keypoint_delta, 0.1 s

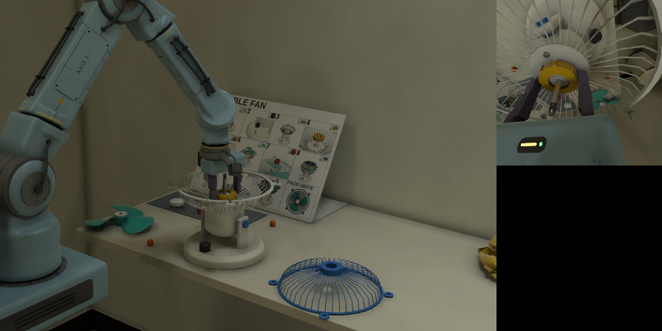R -64 580 1607, 0 100 -1, -73 0 -69, 63. Camera 735, 1 30 95, 100 -2 0

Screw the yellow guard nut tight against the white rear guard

R512500491470500522530500481
